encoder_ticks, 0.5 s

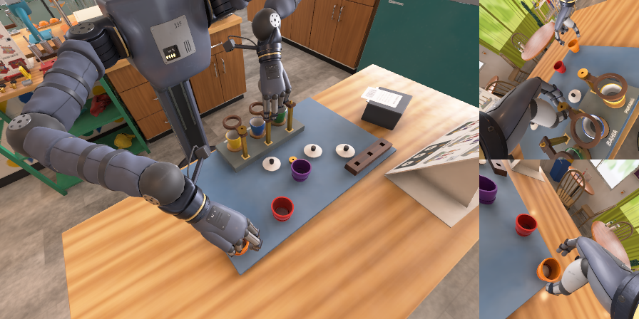R joints 82 41 -87 73 83 -50 3, 685 -209 93, 0 0 -100, 86 50 0, 71, tips 15 4 124, 24 90 126, 6 90 125, -10 41 66, -21 39 60. L joints 118 40 -118 122 70 -48 61, 485 77 166, -1 1 -100, -85 52 1, 16, tips 19 -31 124, 24 -62 126, 6 -61 125, -10 -43 56, -22 -42 51. Torso joints 702. Base. Camera 860 -269 589, -54 32 -78, 61 78 -10
2986,2511,1060,2884,2992,1482,2087,71,15,4,124,24,90,126,6,90,125,-10,41,66,-21,39,60,3389,2500,704,3438,2845,1499,2742,16,19,-31,124,24,-62,126,6,-61,125,-10,-43,56,-22,-42,51,702,0,0,2048

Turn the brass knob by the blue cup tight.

2986,2511,1060,2884,2991,1482,2087,71,15,4,124,24,90,125,6,90,125,-10,41,65,-21,39,59,3286,2559,797,3319,3226,1566,1987,0,14,-59,113,21,-47,120,6,-48,118,-10,-43,56,-21,-41,51,702,0,0,2048
